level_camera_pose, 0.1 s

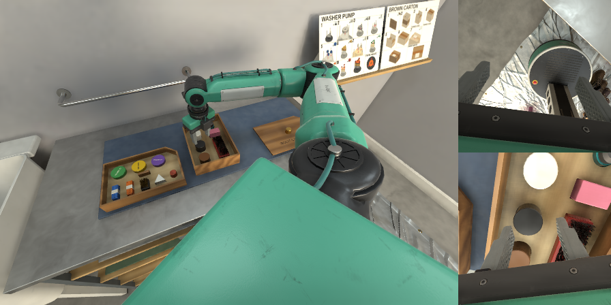R -117 486 487, -7 99 7, 70 0 71, 54. L -515 228 -57, 0 100 0, 64 0 76, 110. Base. Head -50 50. Camera 573, -1 77 64, 100 1 0
R471621372493599507570500571054 L371557236500600500564500576110 B500500500 E500500

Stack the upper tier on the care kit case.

R472621373493600505558500581054
